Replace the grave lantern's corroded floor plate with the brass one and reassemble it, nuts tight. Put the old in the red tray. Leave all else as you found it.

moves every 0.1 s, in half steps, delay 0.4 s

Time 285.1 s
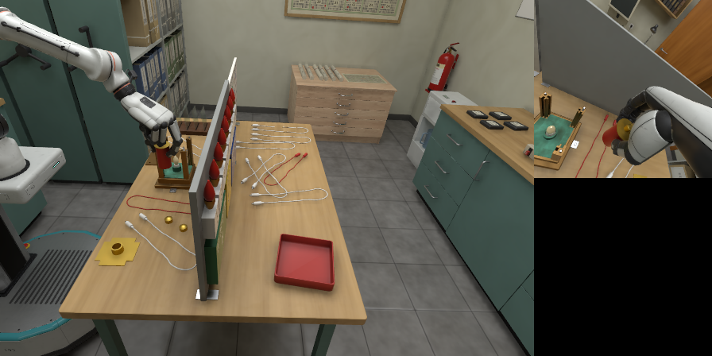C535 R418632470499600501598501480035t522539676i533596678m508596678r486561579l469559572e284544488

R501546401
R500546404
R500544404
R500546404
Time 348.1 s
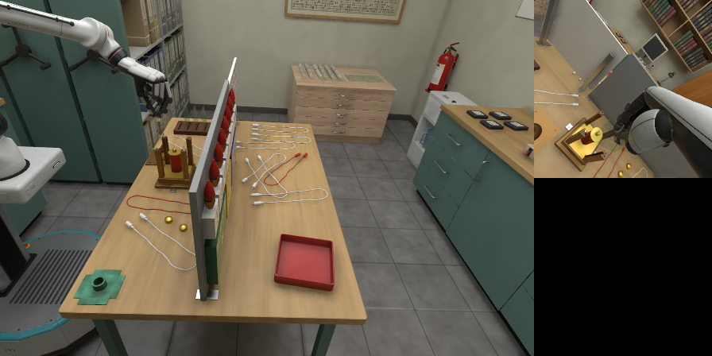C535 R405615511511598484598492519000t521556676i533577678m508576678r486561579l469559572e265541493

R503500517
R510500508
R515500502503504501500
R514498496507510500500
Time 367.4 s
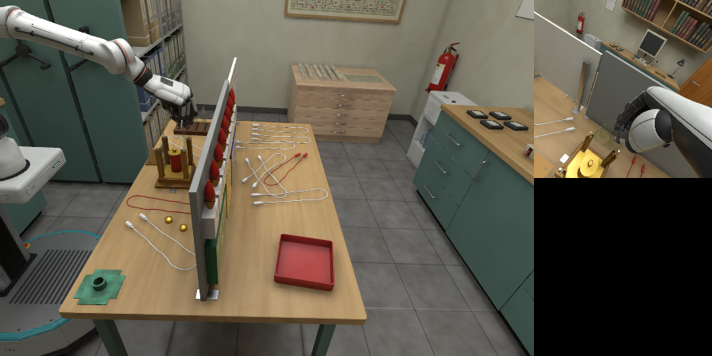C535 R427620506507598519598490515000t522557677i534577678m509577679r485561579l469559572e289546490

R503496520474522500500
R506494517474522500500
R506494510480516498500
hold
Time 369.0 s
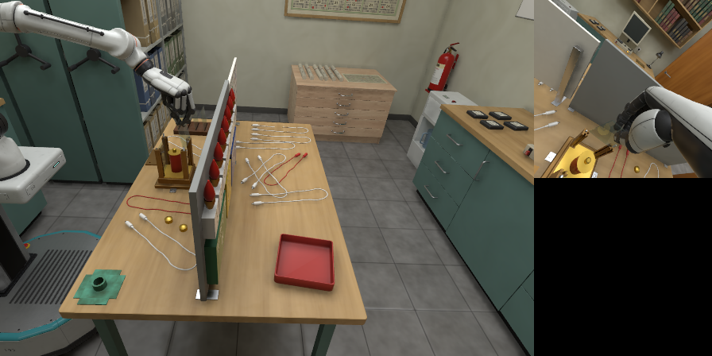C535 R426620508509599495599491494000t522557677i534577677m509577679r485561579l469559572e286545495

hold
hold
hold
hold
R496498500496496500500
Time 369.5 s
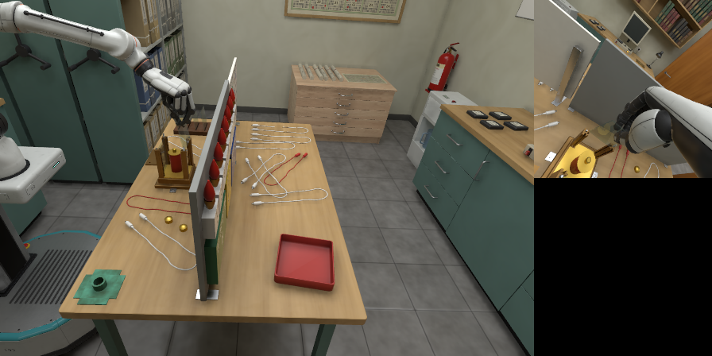C535 R426621508509599495599491494000t522557677i534577677m509577679r485561579l469559572e286545495

R494498501493490500500
R494498501495488499500
R495498499497490499500
R493500497497490499500
R493500497497490499500
R495498499498490501500
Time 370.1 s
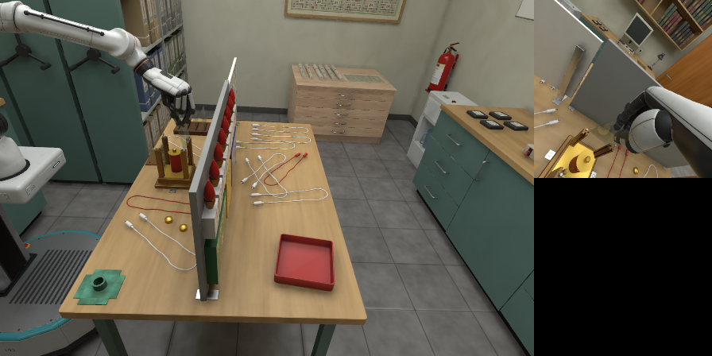C535 R426620508509599493600490498000t522557677i534577677m509576679r485561579l469559572e285545496

R496496498498490501500
R498498497500498500500
R499500498500508500500t500516495
hold
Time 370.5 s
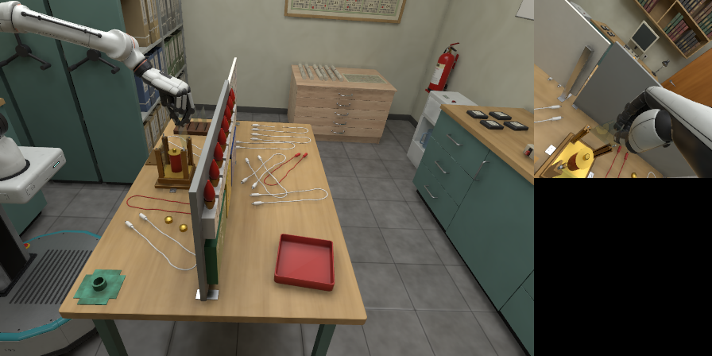C535 R425621509510599491599490506000t522556677i534577677m509576679r485561579l469559572e284544495

hold
hold
R502500499500502500500
R505502501502504499500
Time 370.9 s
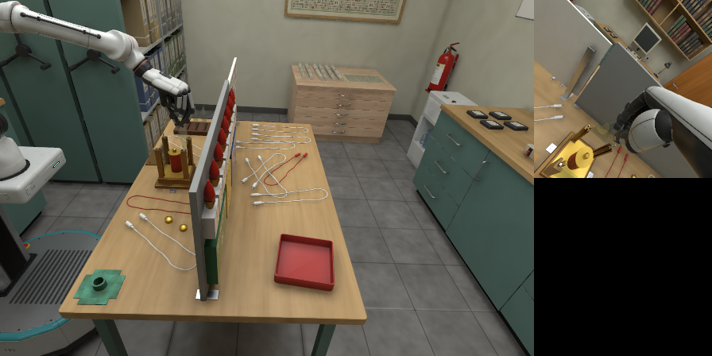C535 R425621508510599492599491507000t523556677i534577677m509576678r485561579l469559572e285544495

R509504504504506500500
R510508505507506500500
R507516503509502499500
R501524502512502500500
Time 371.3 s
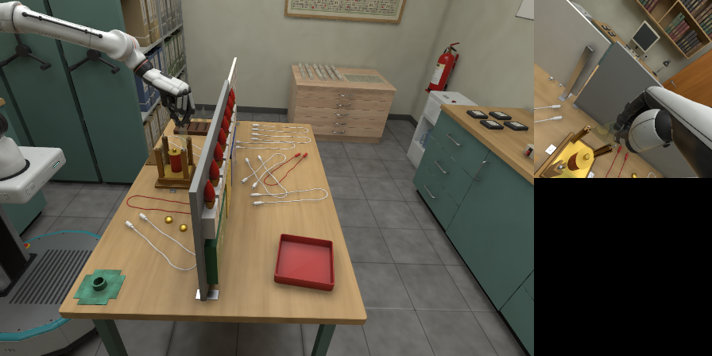C535 R426621509510599492599491505000t522556677i534577677m509576678r485561579l469559572e285545495

R498538501509500499500
R497554499506500499500
R496564500
R497564499
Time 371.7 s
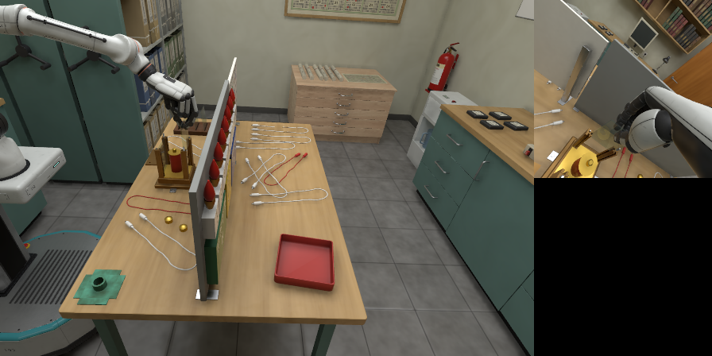C535 R428625510509600497600491502000t522556677i534577677m509576678r485561579l469559572e288546495

R496566498
R496562498
R496542498
R495524496
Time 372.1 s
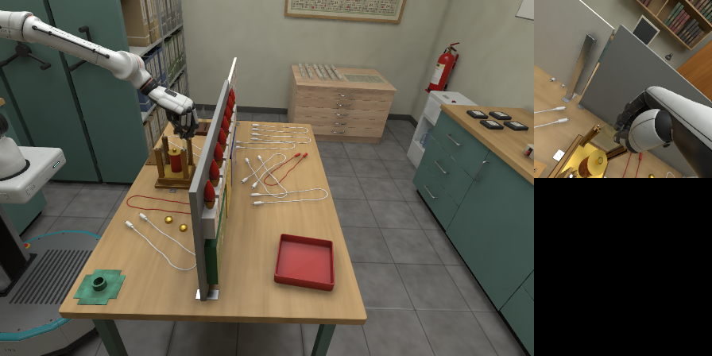C535 R428637511509600501600491501000t522556677i534577677m509576678r485561579l469559572e290546495

R495510496
R496504498
R496504498
hold
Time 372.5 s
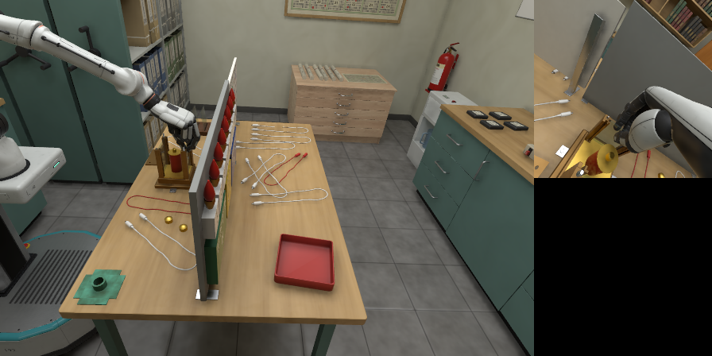C535 R428649511509600501600491501000t522556677i534577677m509576678r485561579l469559572e294548495

hold
R499498498500500500500
hold
hold
hold
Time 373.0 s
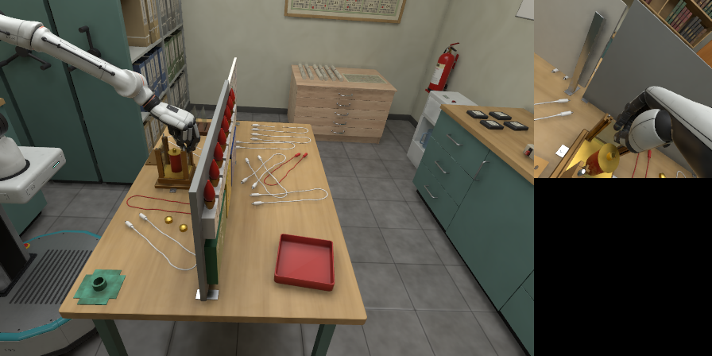C535 R428650511510599501599490501000t522556677i534577677m509576678r485561579l469559572e294548496

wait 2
R497498499
hold
Rt500511496i499496499m500494497
Rt500503499i500499500m500498499
Rt500499500i500501500m500501500r501500500l499500500
Rt500499500i500501500m500501500
Rt500498500i500502500m500502500
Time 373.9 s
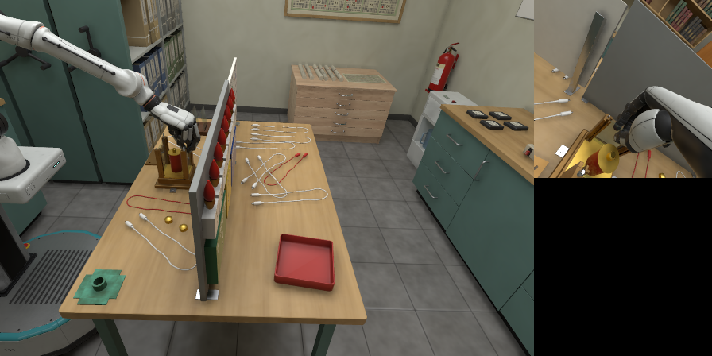C535 R428649511510600500600490502000t522556677i534577677m509576678r485561579l469559572e294548496

R499498498t500498500i500503500m500502500
Rt500493500i500506500m500507500r499499502l501500502
Rt500492500i500509500m500509500r499499505l502497506
Rt500494499i500506500r500495507l502498505
Rr500498508l502498507
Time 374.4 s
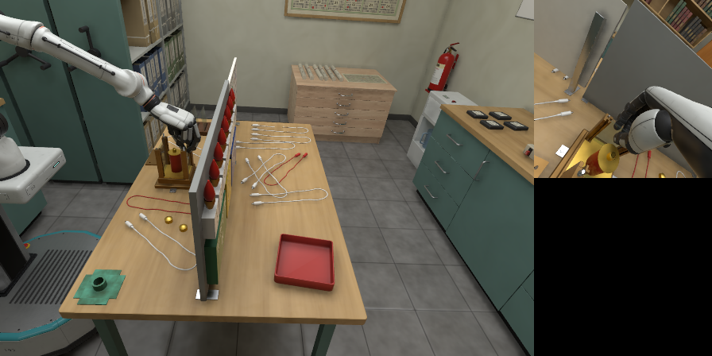C535 R428649511510600500600490501003t522554677i534579678m509578678r486561579l467559572e294548496

Rr500500506l501500505
Rr500500506l500500504
Rr500500503l500500502
Rr500500503l500500502
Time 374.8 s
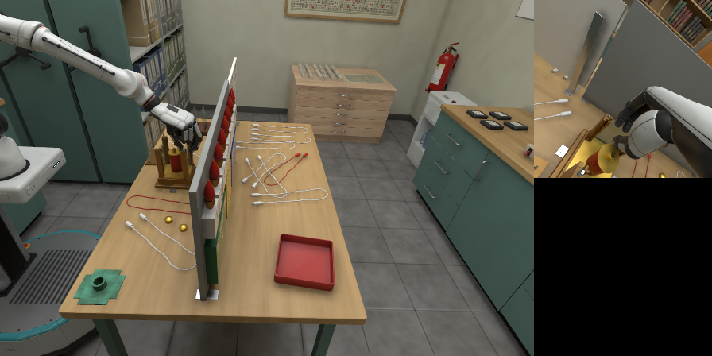C535 R428650511510600501600490501019t522546677i534587678m509587678r486559584l469557576e294548496

Rr500500502l501500502
hold
Rl501499501
R497494499
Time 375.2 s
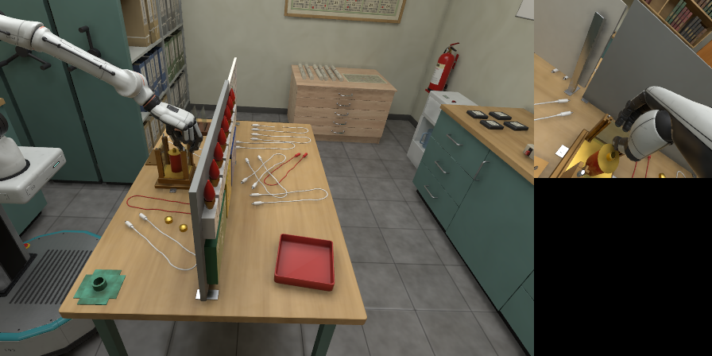C535 R428649511510600501600490501020t522546676i534587678m509587678r486558592l469556582e294548496

R496480498l500499501
R496462500
R494440513
R491432536m500499499
R490442567t500504499i500499500m500497499r500500499l501500499
R485462591500500500500t500501500m500499500r500499500l501500500
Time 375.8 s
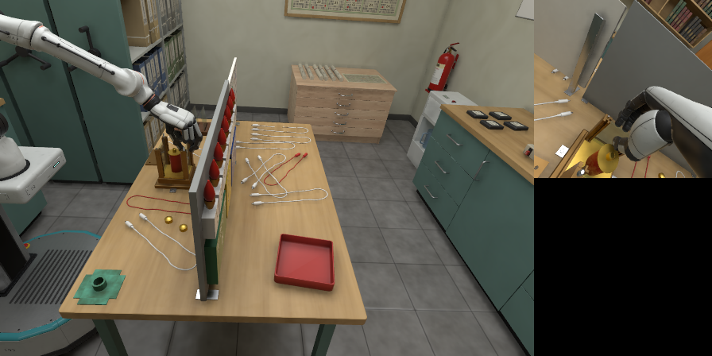C535 R428648511510600501600490501020t522546676i534587678m509587678r486557594l470555584e294548495

R484476601499500498500t500504499i500498499m500498499r500500499l500500499
R482482605t500508498i499496499m500496499r500500496l500501497
R482488605t500498500i500501500m500501500r500500501l500500501
R482496605502500499500t500501500i499500500m500499500r500500501l501500500
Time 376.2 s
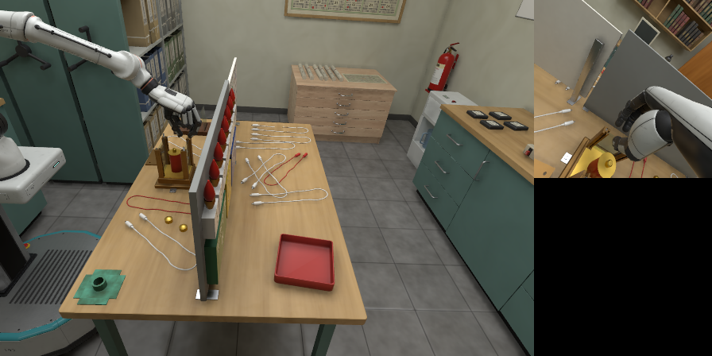C535 R427635519510599501599490501019t522546676i534587678m509586677r486557594l470555585e289546497

R482504605501500497500t499495502i500502501m500503501l500500502
R481512603l500500501
R483516602t500497501
R483522602502500499500t500499500
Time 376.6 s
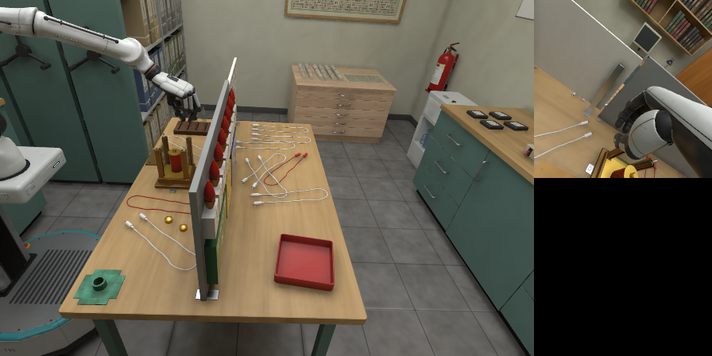C535 R423631542511599500599489501010t522552675i533584677m509583677r486557591l470556583e289547503

R482524605
R481524603501500497500
R483524602
R483524602
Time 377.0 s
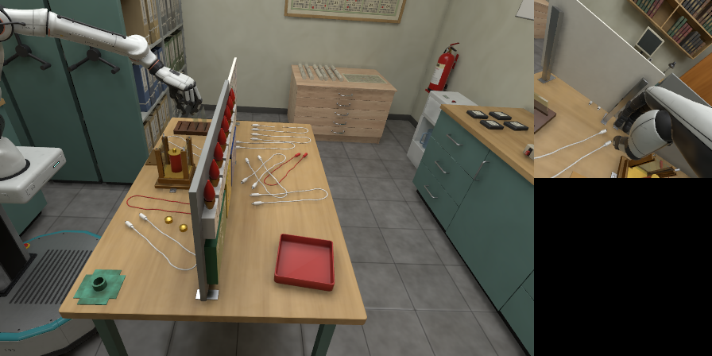C535 R420634565512599500599488500018t521547677i533586678m509586678r486557593l469555585e292549511

R483524602501500497500
R483524602
R483524602
R484524597502500496500
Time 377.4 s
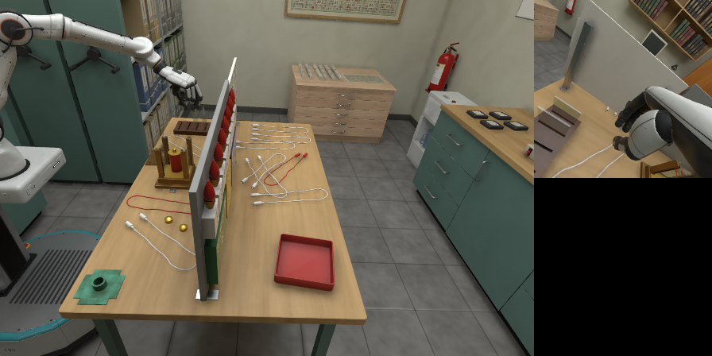C535 R417640588513599499599487500018t521547677i533586678m509586678r486557593l469555585e296555522

R487518571
R490510546
R495500519
R498498504
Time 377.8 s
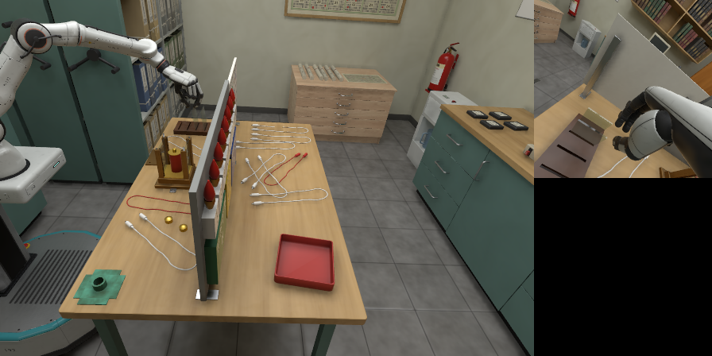C535 R413646612514599499599486500018t521547677i533586678m509586678r486557593l469555585e301564535

hold
hold
hold
hold
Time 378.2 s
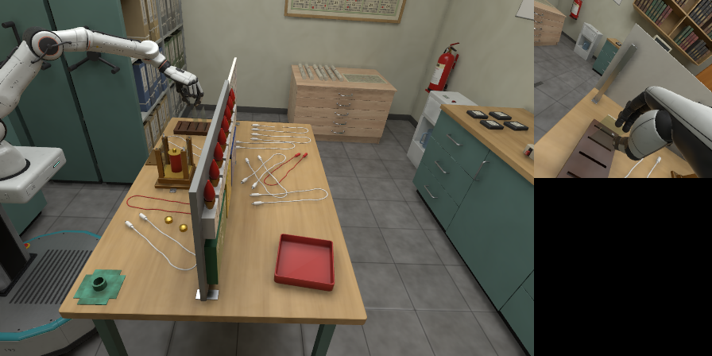C535 R412649623515599499599485499018t521547677i533586678m509586678r486557593l469555585e302570542

R498496497
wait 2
R499498498
R499504498
R496514498501500497500
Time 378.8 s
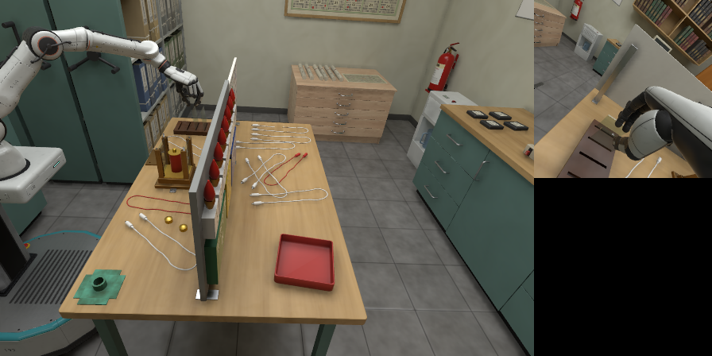C535 R412649623515599500599485499018t521547677i533586678m509586678r486557593l469555585e302570542

R498526497
R502532499
R502528499
R499520498
R499512498500500500500
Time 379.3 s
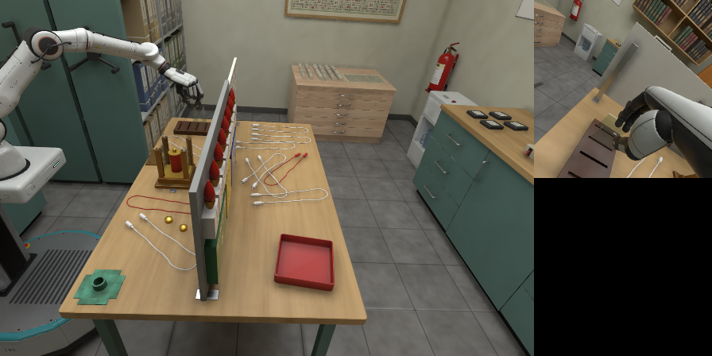C535 R412651623516599500599484499018t521547677i533586678m509586678r486557593l469555585e302570542

R501510497t500503500i500497500m500498500
R501508497t500505500i500495500m500496500
R501504497m500496500
R503502498t500504500i500495500m500495500
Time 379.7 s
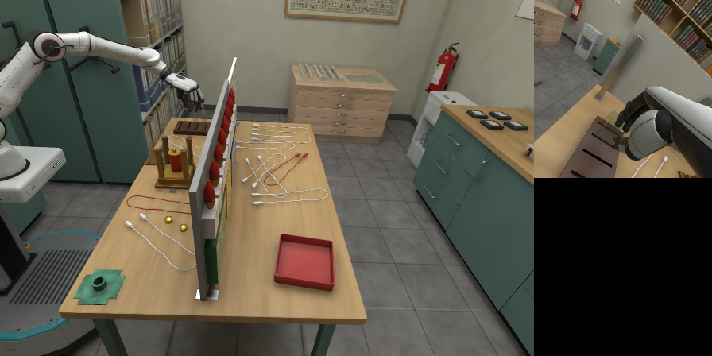C535 R412657623516599500599484499018t521547677i533586678m509586678r486557593l469555585e303572543

R503498498t500504500i500495500m500495500
R503498498t500504500i500495500m500495500
R503496498t500504500i500494500m500495500
R503496498t500499500m500495500
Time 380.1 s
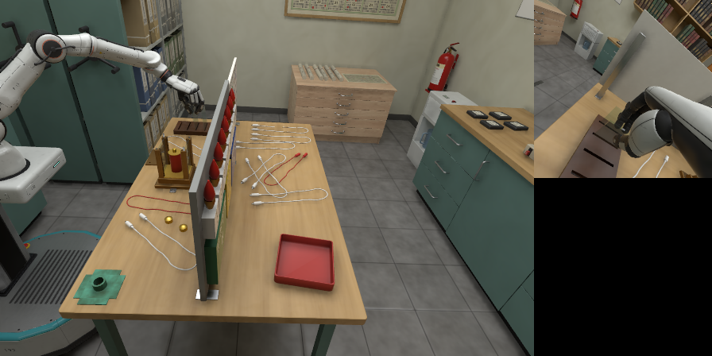C535 R413659623516599500599484499009t521551677i533582678m509582678r486557593l469555585e304573543

R503498498t500505498i500498499m500499499l501500499
Rt501512496i499497498m500498498r500500496l501501496
R501498497t502518494i499495497m500496497
Rt501515495r500500496l501501496
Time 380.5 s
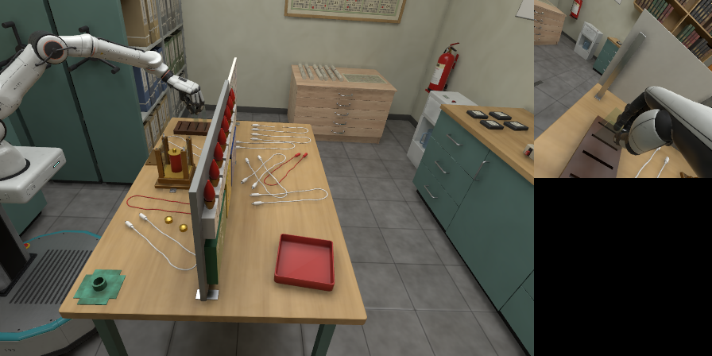C535 R414659623516599500599484499001t521554677i534576679m509577678r486557593l469555585e304574544

Ri498492497m499493497r500500496l501501496
Rr500500496
Rr500501496l500501497
Rr500501496l500501497
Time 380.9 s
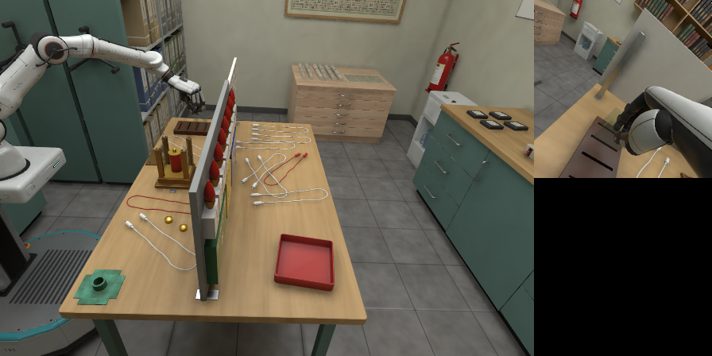C535 R415659623516599500599484499000t522556676i534576678m509577678r486557590l470556581e305574544

hold
Rr499501496l500501497
R499492498
R499486498
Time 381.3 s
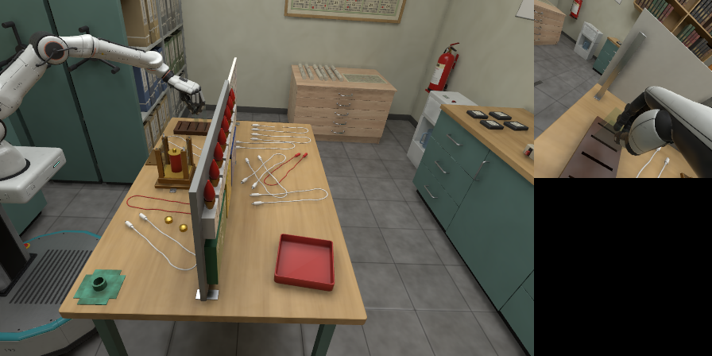C535 R415659623516599500599484499000t521556676i534576678m509576678r486558585l470557577e305574544

R499476498t502514496r500502498l500501498
R496466498
R496446498
R495426499
